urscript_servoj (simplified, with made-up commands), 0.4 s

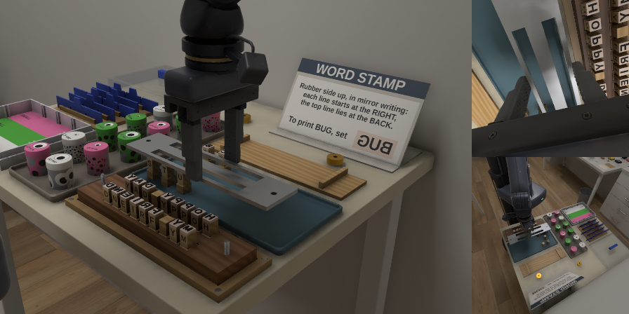R joints 40 33 103 0 44 -108, 354 -246 72, 0 0 -100, -92 39 0, 57. Torso joints 500. Base. Camera -165 -457 333, 86 30 -41, 34 -94 1
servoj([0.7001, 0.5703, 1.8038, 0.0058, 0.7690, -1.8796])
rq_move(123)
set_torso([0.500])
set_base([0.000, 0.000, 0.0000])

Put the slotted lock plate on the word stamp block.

servoj([0.7752, 0.4563, 2.0215, 0.0037, 0.6705, -1.9540])
rq_move(138)
